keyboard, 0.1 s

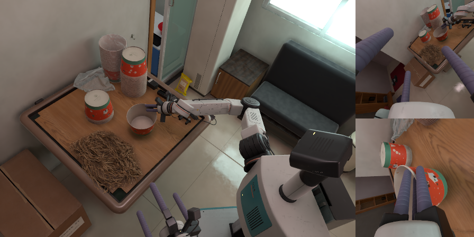R -13 1135 917, -75 54 38, 58 27 77, 15. L 38 712 247, -41 25 88, 87 38 31, 116. Camera 1278, 11 79 60, 99 -14 0

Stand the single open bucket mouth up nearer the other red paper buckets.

R> d2 f1 w15 k1 x6
